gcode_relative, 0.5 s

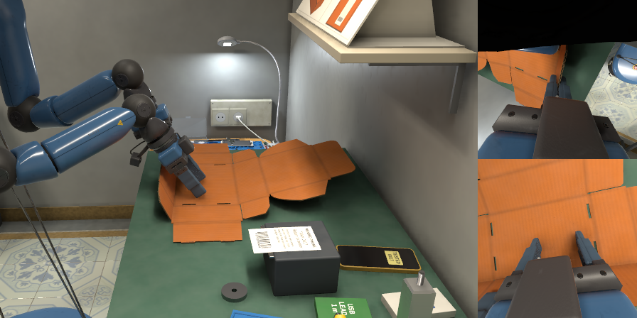R 543 4 20, 58 1 -82, 1 -100 0, 70. L 463 119 49, 38 1 -93, -93 -1 -38, 6. Base. Camera 562 -1061 542, 7 92 -40, 100 -7 1

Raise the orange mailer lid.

T1 G91 G1 X0.0 Y0.0 Z0.0 A0.0 B0.0 C0.0 S70.0
T2 G91 G1 X-0.8 Y0.6 Z2.1 A0.0 B0.0 C0.1 S60.0
